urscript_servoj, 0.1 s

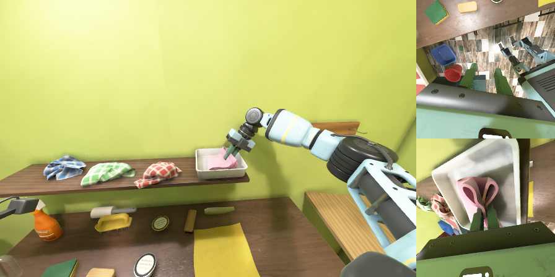R joints 108 50 -90 69 118 -80 37, 570 -316 336, 16 49 -86, -27 -81 -52, 9. L joints 91 55 -61 130 102 -111 32, 316 238 317, -1 0 -100, -70 -71 0, 41. Torso joints 514. Base. Head -22 22. Camera 103 -35 646, 86 -35 -38, -37 -93 0
servoj([1.8866, 0.8771, -1.5783, 1.2021, 2.0645, -1.3964, 0.6425]) # right
rq_move(234) # right
servoj([1.5868, 0.9550, -1.0595, 2.2698, 1.7871, -1.9311, 0.5563]) # left
rq_move(161) # left
set_torso([0.514])
set_base([0.000, 0.000, 0.0000])
set_head([-0.3827, 0.3856])

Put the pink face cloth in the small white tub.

servoj([1.8630, 0.9008, -1.5677, 1.2179, 2.0750, -1.3712, 0.6223]) # right
rq_move(244) # right
servoj([1.5865, 0.9558, -1.0594, 2.2697, 1.7869, -1.9310, 0.5554]) # left
set_base([0.000, 0.000, -0.0001])
